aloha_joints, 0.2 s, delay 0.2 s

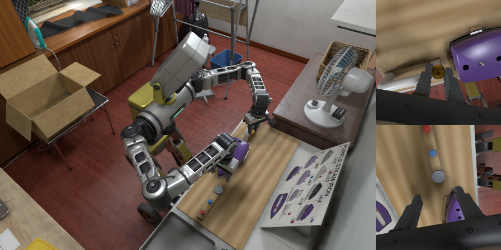R joints 100 34 -83 107 -79 99 -15, 402 -105 170, 0 0 -100, -100 2 0, 60. L joints 91 56 -81 114 95 -100 -152, 400 227 130, 0 1 -100, -51 -86 -1, 22. Torso joints 330. Base. Camera 602 -630 1065, -39 56 -74, 82 57 0
[1.594, 0.974, -1.410, 1.983, 1.653, -1.737, -2.660, 0.20, 1.738, 0.595, -1.456, 1.860, -1.377, 1.728, -0.259, 0.54, 0.330, 0.000, 0.000, 0.000]

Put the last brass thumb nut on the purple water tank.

[1.596, 0.777, -1.382, 2.068, 1.689, -1.749, -2.689, 0.13, 1.738, 0.594, -1.455, 1.860, -1.377, 1.729, -0.258, 0.54, 0.331, 0.000, 0.000, 0.000]
